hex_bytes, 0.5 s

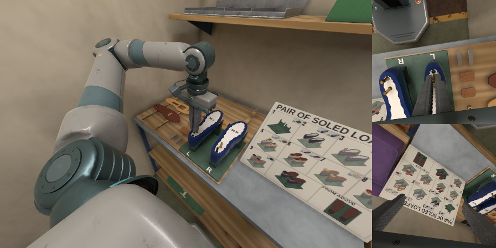R 406 155 31, 14 84 53, -97 0 26, 128. L 34 362 359, 0 100 0, -73 0 69, 6. Base. Camera 542, 0 69 72, 100 0 0

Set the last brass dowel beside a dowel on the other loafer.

8008008008008008000008577F983D800800800FF4800800800
